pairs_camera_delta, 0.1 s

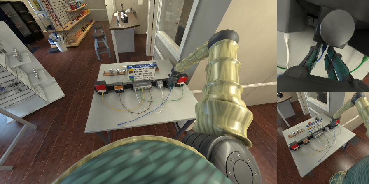R 378 -60 1115, 1 67 74, 99 -10 8, 22. Base. Camera 843, -1 -67 -74

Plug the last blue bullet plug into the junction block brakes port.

position x=-1 y=+0 z=-1 | base forward=+0 left=+0 turn_left=+0.0
